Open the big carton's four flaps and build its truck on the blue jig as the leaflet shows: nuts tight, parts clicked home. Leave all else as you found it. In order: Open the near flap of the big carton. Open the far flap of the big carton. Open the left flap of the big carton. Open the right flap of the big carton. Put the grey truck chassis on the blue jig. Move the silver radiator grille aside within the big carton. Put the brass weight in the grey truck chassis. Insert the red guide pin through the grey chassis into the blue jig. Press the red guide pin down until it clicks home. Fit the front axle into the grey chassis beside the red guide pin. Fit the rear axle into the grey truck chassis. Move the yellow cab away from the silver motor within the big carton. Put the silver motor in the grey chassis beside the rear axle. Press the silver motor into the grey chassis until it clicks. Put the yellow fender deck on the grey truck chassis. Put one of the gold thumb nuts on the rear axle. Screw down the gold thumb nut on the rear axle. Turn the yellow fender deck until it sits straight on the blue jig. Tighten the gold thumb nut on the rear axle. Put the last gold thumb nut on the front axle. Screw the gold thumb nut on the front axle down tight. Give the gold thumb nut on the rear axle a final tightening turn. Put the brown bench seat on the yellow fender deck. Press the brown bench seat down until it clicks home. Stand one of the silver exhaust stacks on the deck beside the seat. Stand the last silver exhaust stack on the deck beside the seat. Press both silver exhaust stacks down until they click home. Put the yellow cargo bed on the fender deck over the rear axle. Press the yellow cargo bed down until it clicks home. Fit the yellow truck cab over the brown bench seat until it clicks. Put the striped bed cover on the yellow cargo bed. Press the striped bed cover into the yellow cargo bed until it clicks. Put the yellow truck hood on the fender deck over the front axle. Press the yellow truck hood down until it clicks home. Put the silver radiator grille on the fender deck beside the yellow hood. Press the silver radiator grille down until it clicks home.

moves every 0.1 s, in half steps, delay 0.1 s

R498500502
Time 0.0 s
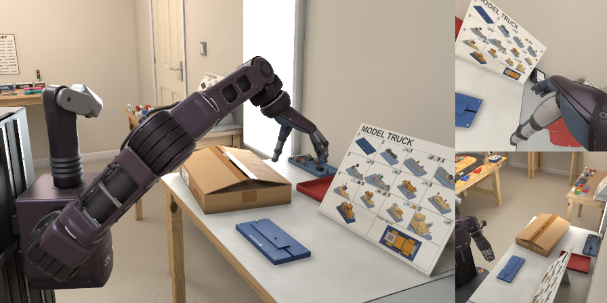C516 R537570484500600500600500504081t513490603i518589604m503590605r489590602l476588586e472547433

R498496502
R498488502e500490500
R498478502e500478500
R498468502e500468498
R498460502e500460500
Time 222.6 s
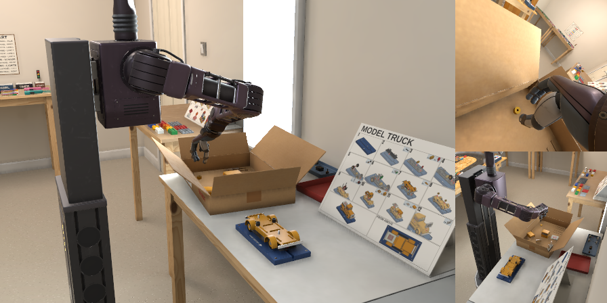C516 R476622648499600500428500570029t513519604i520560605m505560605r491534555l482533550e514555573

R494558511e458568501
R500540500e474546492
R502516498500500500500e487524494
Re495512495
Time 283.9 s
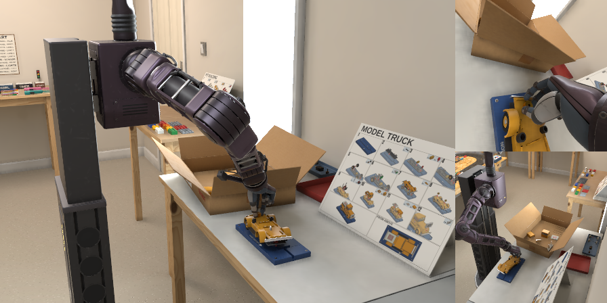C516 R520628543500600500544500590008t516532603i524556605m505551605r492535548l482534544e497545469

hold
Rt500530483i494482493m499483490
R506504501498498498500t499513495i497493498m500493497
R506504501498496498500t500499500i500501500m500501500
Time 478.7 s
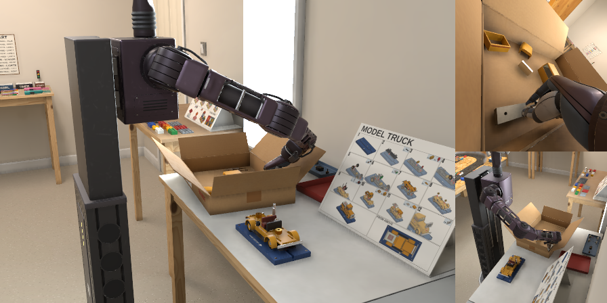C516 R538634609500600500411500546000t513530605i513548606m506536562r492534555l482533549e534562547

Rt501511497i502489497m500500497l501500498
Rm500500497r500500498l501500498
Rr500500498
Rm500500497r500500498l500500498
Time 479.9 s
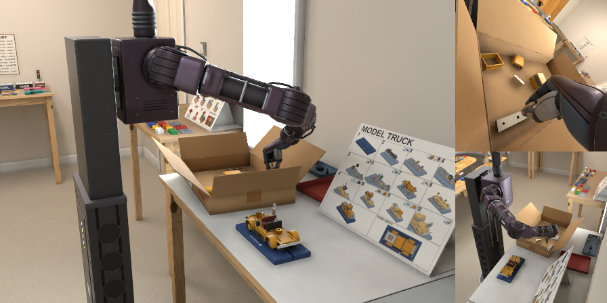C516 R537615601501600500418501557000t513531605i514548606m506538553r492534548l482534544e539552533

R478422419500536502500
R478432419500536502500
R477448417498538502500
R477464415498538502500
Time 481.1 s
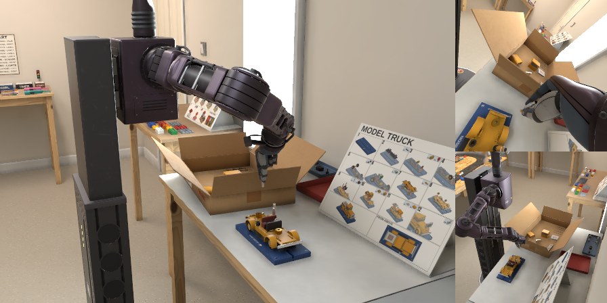C516 R524605547500600501486499599000t513531605i514548606m506538553r492534548l482534544e506534471

R479552418498538500500
R482552432498532500500
R489550461
R498542488
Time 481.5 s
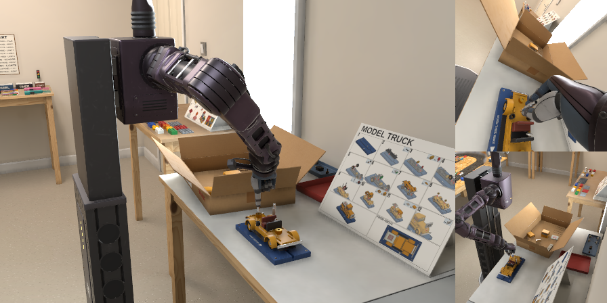C516 R520616531500600501510500599000t513531605i514548606m506538553r492534548l482534544e495529465

R502526502
R501510504500500500500
hold
hold
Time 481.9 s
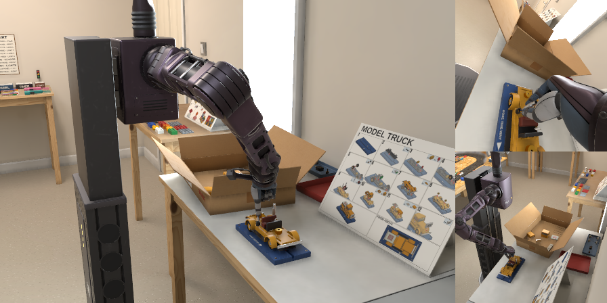C516 R520621530500600501511499599000t513531605i514548606m506538553r492534548l482534544e496531466

hold
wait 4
R499500504
R499500506
hold
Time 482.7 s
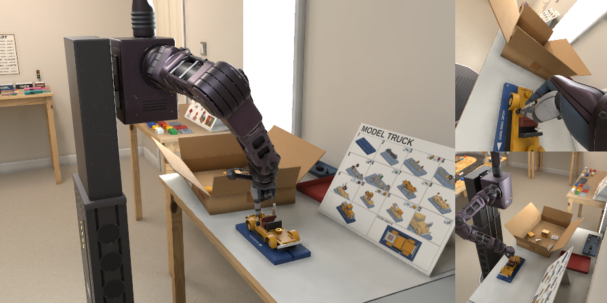C516 R520621531500600501511499599000t513531605i514548606m506538553r492534548l482534544e496531466

hold
R500502502501502506500t503510497r500501499l500501499
R500504502504502511500
R501506504506502509500
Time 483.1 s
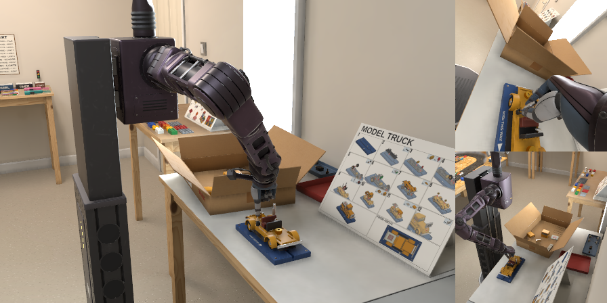C516 R520621531497600501511499599000t514530605i514548606m506538553r492535547l482535543e497531466

R501506504
R500504502
hold
R498502502
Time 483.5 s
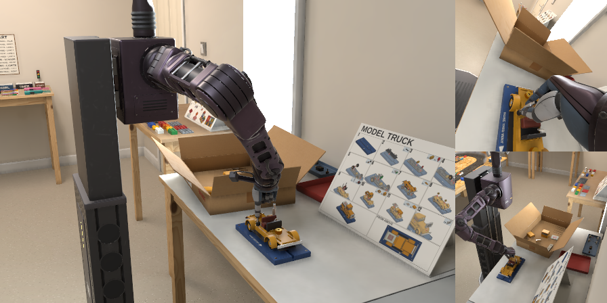C516 R520622531494600504512497599000t515530605i514548606m506538553r492535547l482535543e498532467

hold
hold
Rt500510497r499501500
hold
hold
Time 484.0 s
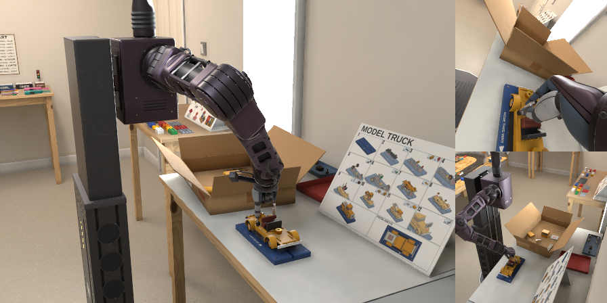C516 R520622531494600504512497599000t514530605i514548606m506538553r492535547l482535543e498532467

R500496502
R500492502
R498492502
R499494504
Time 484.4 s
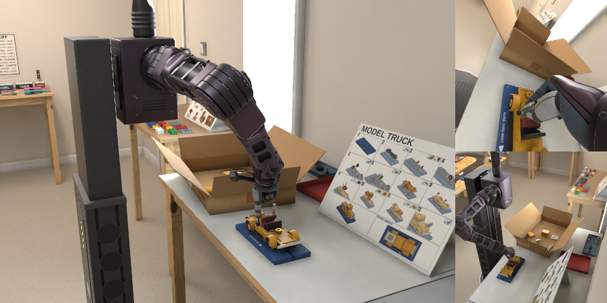C516 R520621531494600504512497599000t514530605i514548606m506538553r491536547l482535543e498532467

hold
hold
hold
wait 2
R501500504491500506500
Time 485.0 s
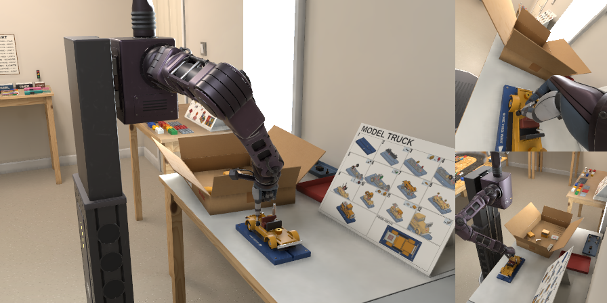C516 R520621531494600504512497599000t514530605i514548606m506538553r491536547l482535543e497531466

R503502504486500511500
R503506504488500510500
R501508504493500505500
R498508502
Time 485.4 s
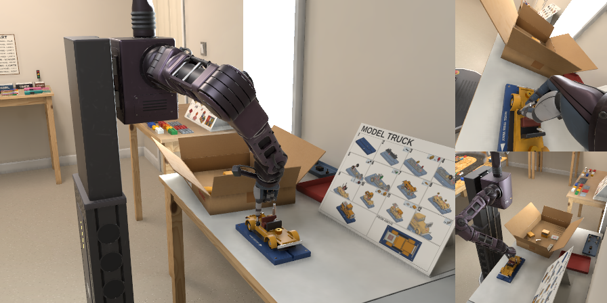C516 R520621531489599497512505599000t514530605i514548606m506538553r491536547l482535543e499532467

R498508500498500500500
R498508500
hold
R500504502
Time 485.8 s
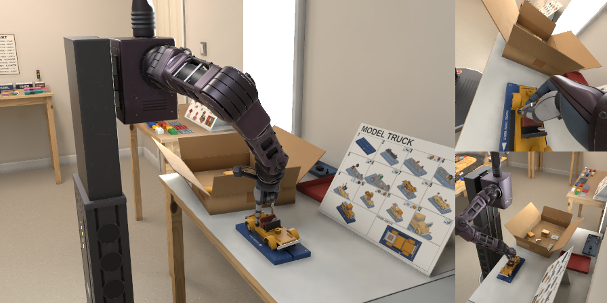C516 R520623531488599495512506599000t514530605i514548606m506538553r491536547l482535543e500533468

hold
hold
hold
hold
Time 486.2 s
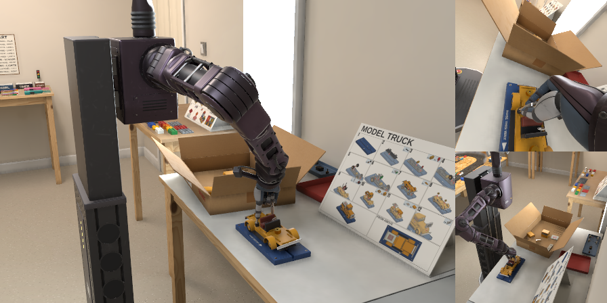C516 R520623531488599495512506599000t514530605i514548606m506538553r491536547l482535543e501533468

R498498502t499510497i501488496
R498492502
hold
R498496502
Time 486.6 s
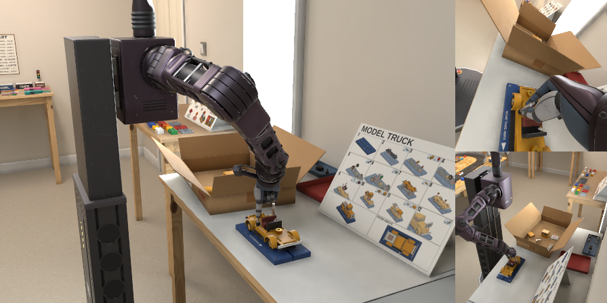C516 R520622531488599495512506599000t513530605i513547606m506538553r491536547l482535543e500533468

hold
hold
hold
hold
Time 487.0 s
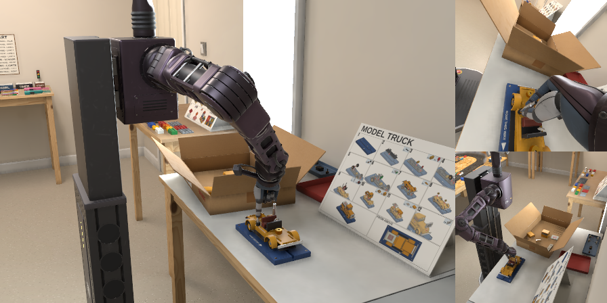C516 R520622531488599495512506599000t513530605i513547606m506538553r491536547l482535543e500533468

hold
R500502502502498498500
R500504502
R498506502
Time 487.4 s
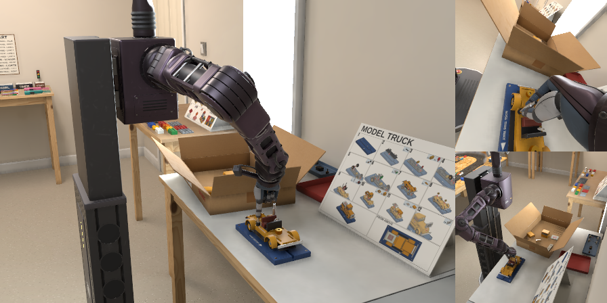C516 R520622531489599496511506599000t513530605i513547606m506538553r491536547l482535543e500533468

R498508502
hold
hold
R500506502
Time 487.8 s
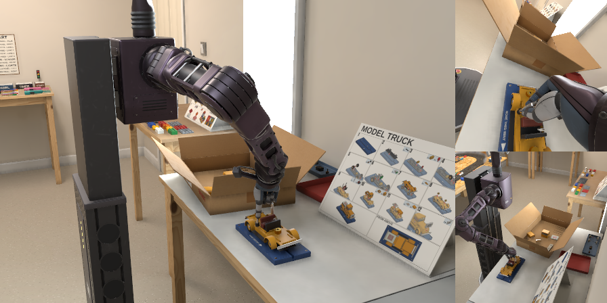C516 R520623531489599496511505599000t513530605i513547606m506538553r491536547l482535543e500533468

hold
hold
hold
hold
R498500502
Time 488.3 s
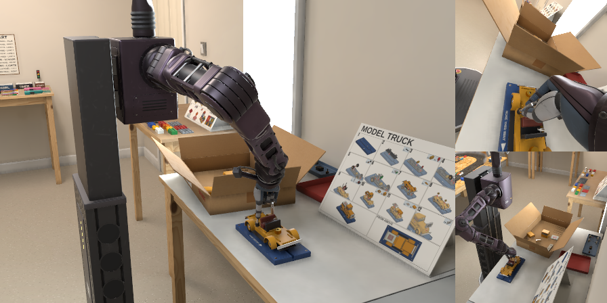C516 R520623531489599496511505599000t513530605i513547606m506538553r491536547l482535543e500533468

R498494502
R500494502
R500496502
hold
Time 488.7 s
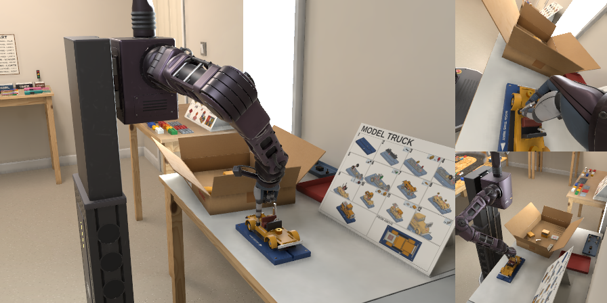C516 R520622531489599496511505599000t513530605i513547606m506538553r491536547l482535543e500533468

R498498502
hold
hold
hold
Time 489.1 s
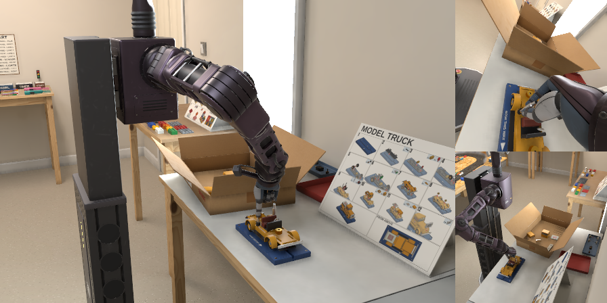C516 R520622531489599496511505599000t513530605i513547606m506538553r491536547l482535543e500533468

R498502502504500499500
R498504502506500499500
R498508500
R498508502502500500500
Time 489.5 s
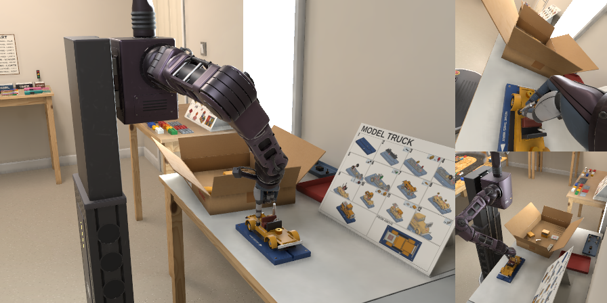C516 R520622531489599498511503599000t513530605i513547606m506538553r491536547l482535543e500533467

hold
R500504502
hold
hold
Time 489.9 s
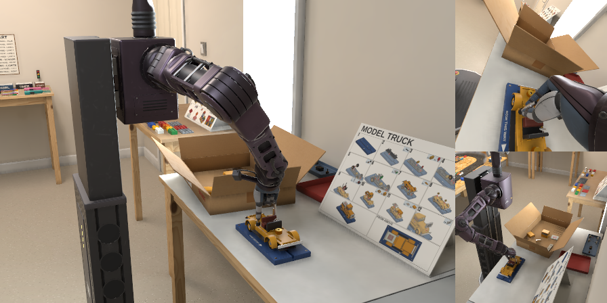C516 R520623531489599499511502599000t512530605i513547606m506538553r491536547l482535543e500533468

hold
hold
hold
R499502504494498503500
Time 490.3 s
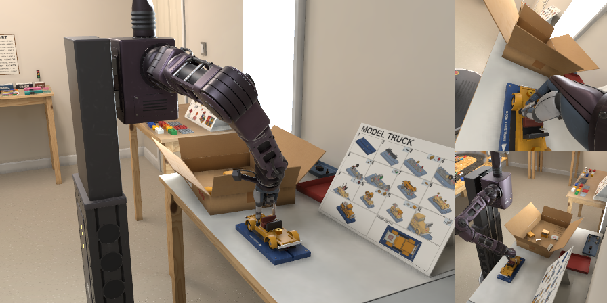C516 R520623531489599499511502599000t512530605i513547606m506538553r491536547l482535543e500533468

R501504504489498506500
R501506504491500504500
R500508502
R498506500
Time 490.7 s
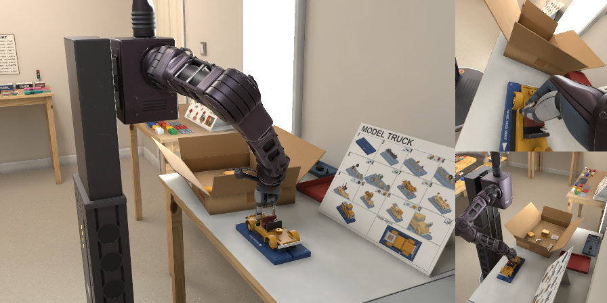C516 R520624531487599494510507599000t512530605i513547606m506538553r491536547l482535543e502534469

hold
hold
hold
hold
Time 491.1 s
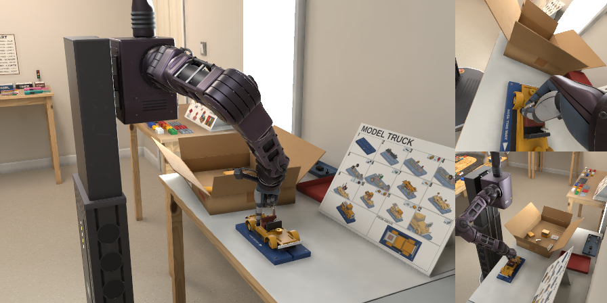C516 R520624531487599494511508599000t512530605i513547606m506538553r491536547l482535543e502534469

R498498500
R498492500
R500488502
R500486502
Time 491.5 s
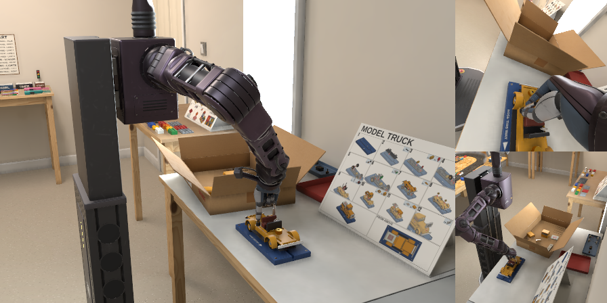C516 R520624531487599494511508599000t512530605i513547606m506538553r491536547l482535543e501534468

R498488502
hold
hold
hold
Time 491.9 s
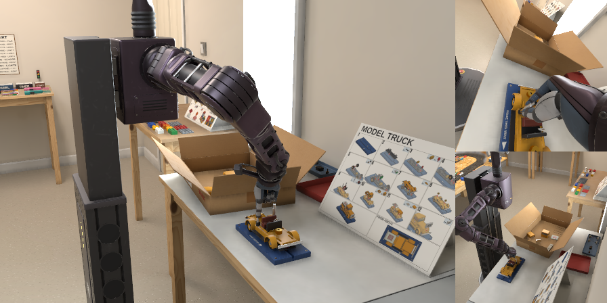C516 R520622531487599494510508599000t512530605i513547606m506538553r491536547l482535543e500533468

hold
Rt502511497i502489496
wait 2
R498502502
R498506502502500500500
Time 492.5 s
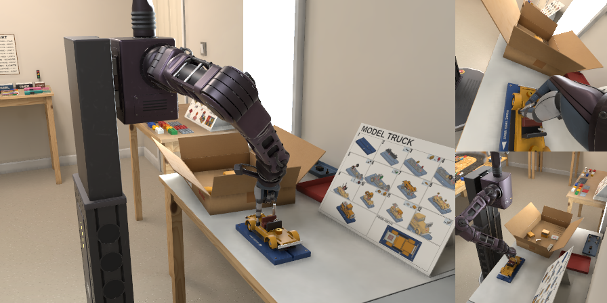C516 R520622531487599494511508599000t513530605i514547606m506538553r491536547l482535543e500533468

R498508502502500498500
R498506500
R498506500
hold
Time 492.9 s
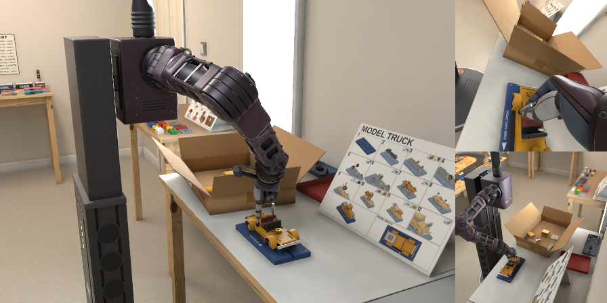C516 R520622531488599495511507599000t513530605i514547606m506538553r491536547l482535543e500533468

R500506502
hold
R498504502
hold
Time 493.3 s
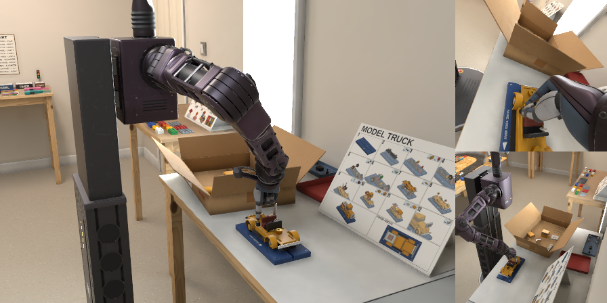C516 R520623531488599495511507599000t513530605i514547606m506538553r491536547l482535543e501534468

hold
hold
hold
hold
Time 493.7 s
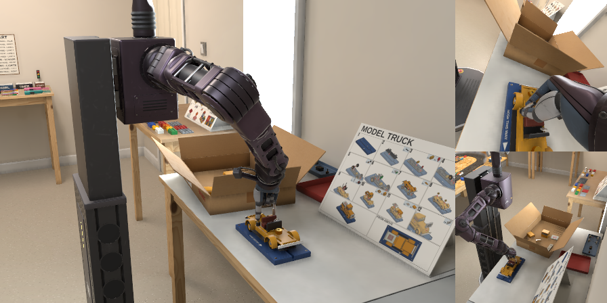C516 R520623531488599495511507599000t513530605i514547606m506538553r491536547l482535543e501534468

R498500502494500503500
R498502502487502506500
R500506502489502506500
R500508502494500503500
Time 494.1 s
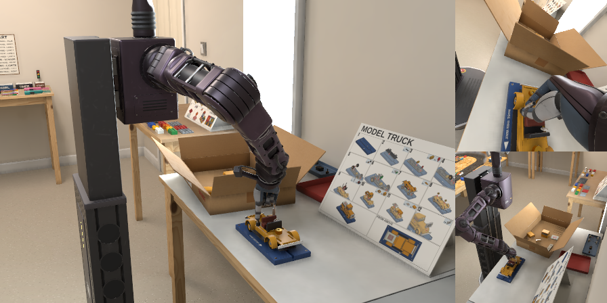C516 R519624531486599491511511599000t513530605i513547606m506538553r491536547l482535543e502534469

hold
R498504500
hold
hold
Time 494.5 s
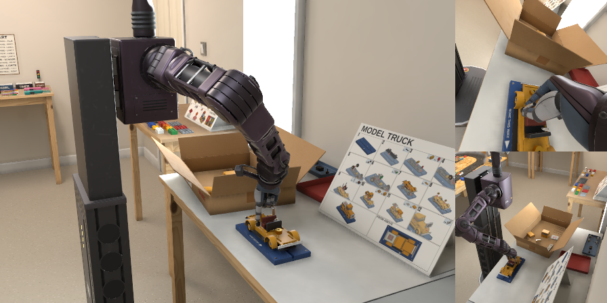C516 R520624531485598489511513599000t512530605i514547606m506538553r491536547l482535543e503535469

hold
Rt502506498i501495498
R500500500t500501500i500500501
Rt500498500i500502500
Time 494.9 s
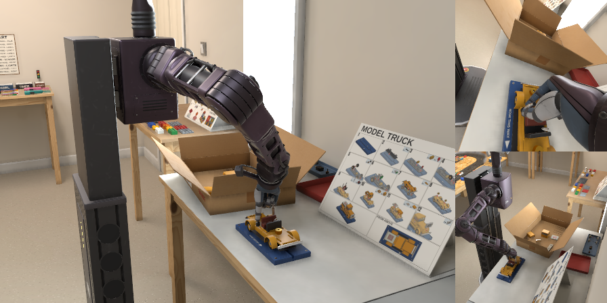C516 R520625531485598489511513599000t513529605i514547606m506538553r491536547l482535543e503535469

R498500502t500496500i500504500
R498500502t500492500i499508499m500500502r500500501l500500501
R498496502t500494499i499508498m500498503r500500503l501498502
R498478502t500497499i499504499m500499506r500499503l500498504
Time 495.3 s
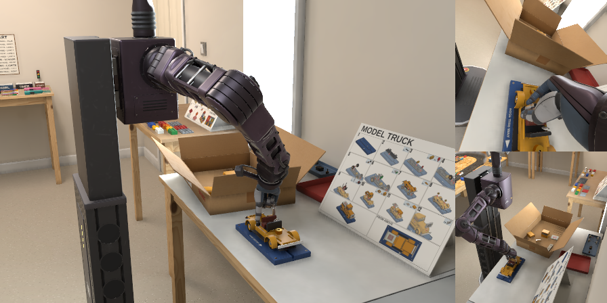C516 R520624530484598488511513599008t513524605i513553606m506537554r491536548l482535543e503535469

R498460502t500500499m500500503r500498506l500499503
R498452502t500501500m500500503l500500502
R500454502r500500503l501500504
R500472502t500501500i500499500r500500502
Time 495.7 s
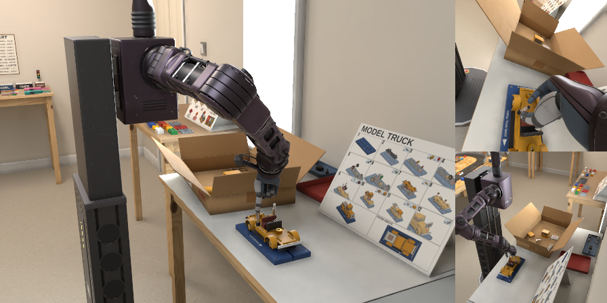C516 R519617531485598488511513599010t513523604i513556605m506536558r491534553l482533547e499532467

R500488502m500500502l501499502
Rl500500501
Rr500500501
Rm499500502
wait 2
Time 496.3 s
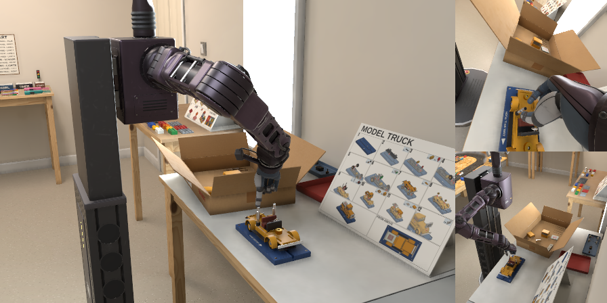C516 R520614530485598489511513599009t513524604i513555605m505536561r491534555l482533550e498530467

R501490504500510498500t500490500i500509500m500501501
R503482504501520496500m500501501
R503484504503526495500
R503494504503530493500
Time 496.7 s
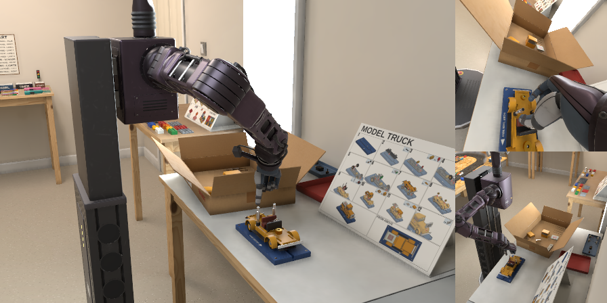C516 R520612531485598491520512597021t513516604i513562605m505537562r491534556l482533550e496529466

R505498503503532493500t500499500
R505498503505530493500
R505500503505530495500
R505500503503532495500
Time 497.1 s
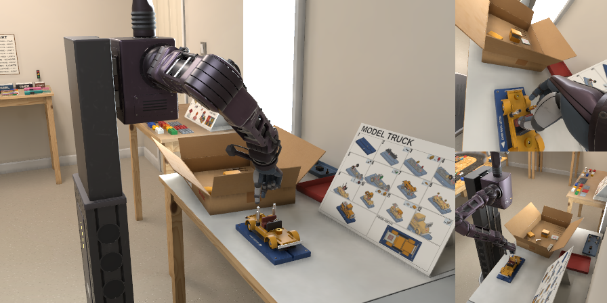C516 R521611531488599496541508591024t512514604i513564605m505537562r491534556l482533550e493527464

R503500506503530493500
R503498506503526493500
hold
R500500502502506500500
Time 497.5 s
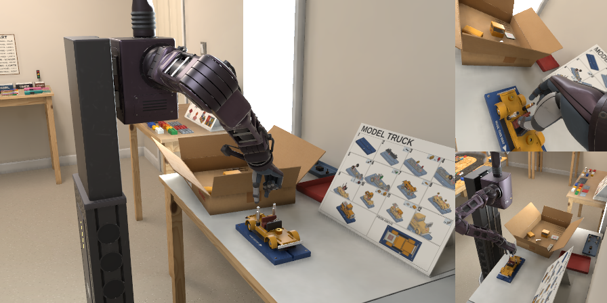C516 R522611532492600501559504581024t512514604i513564605m505537562r491534556l482533550e491527464

hold
hold
hold
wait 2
R500490502e498494498
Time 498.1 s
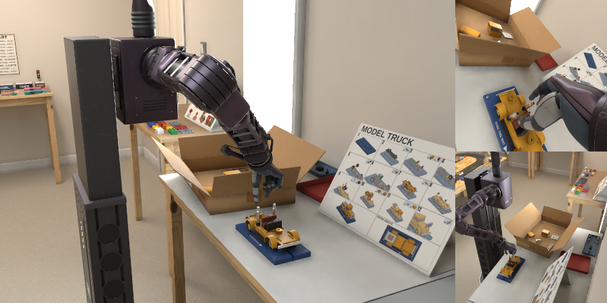C516 R522611532492600502560504580024t512514604i513564605m505537562r491534556l482533550e490527463

R500474502e498478498
R498458502e498462498
R498450502e498452498
R499448504e498450500
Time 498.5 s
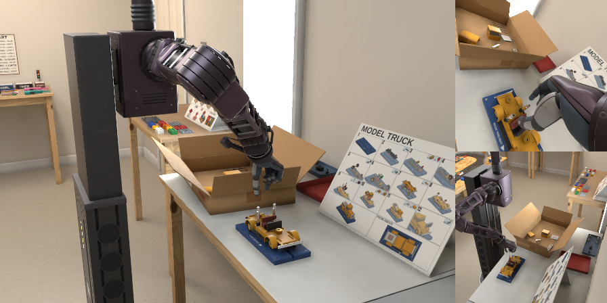C516 R522605532492600501560504580024t512514604i513564605m505537562r491534556l482533550e489523463

R501454504e502454500
R500470502e504464501
R500486502
hold
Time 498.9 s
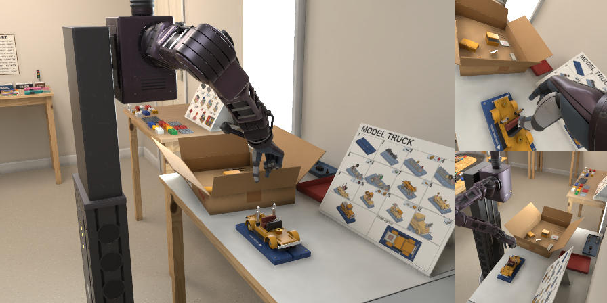C516 R522597532492600502560504580024t512514604i513564605m505537562r491534556l482533550e490514463

hold
R498500502
hold
hold
R501508504498506498500
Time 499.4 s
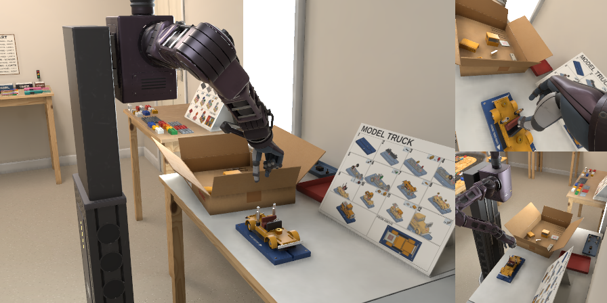C516 R522597532492600502560504580024t512514604i513564605m505537562r491534556l482533550e490513463

R503518504499518496500
R505526503499528494500
R505530503499532492500
R505530505501532492500
